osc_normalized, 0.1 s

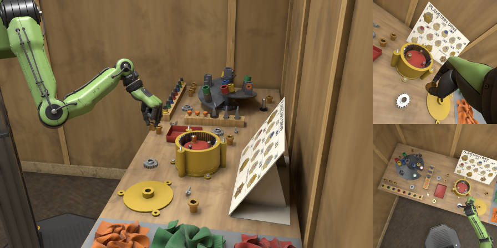R 430 -354 206, -8 -3 -100, 69 -73 -3, 6, tips 16 32 124, 16 62 125, 7 45 63, -10 44 55. Base. Camera 38 -1501 782, 38 82 -44, 90 -43 -2

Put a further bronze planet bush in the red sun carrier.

[0.103, -0.092, -0.039, 0.011, -0.023, -0.050, 1.00, 0.000, 0.000, 0.000, 0.000, 0.000, 0.000, 0.000, 0.000, 0.000, 0.000, 0.000, 0.000, 0.000, 0.000, 0.000]
